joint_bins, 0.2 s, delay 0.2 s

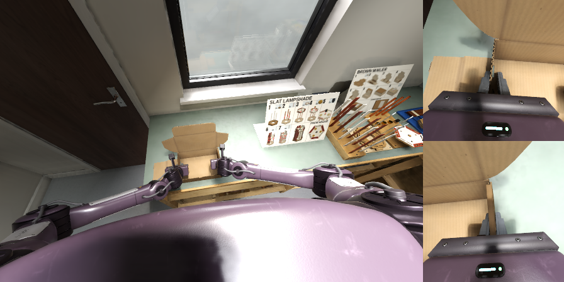R joints 26 35 -79 92 0 -56 81, 451 -100 24, 53 0 -85, -1 -100 0, 9. L joints 26 40 -86 94 16 -52 74, 449 126 28, 62 0 -79, 0 -100 0, 15. Torso joints 912. Base. Head -8 58. Camera 122 -10 789, 52 -7 -85, -14 -99 0

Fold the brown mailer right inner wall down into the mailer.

128 128 128 128 128 128 128 0 128 139 135 153 123 115 125 36 128 128 128 128 128 128
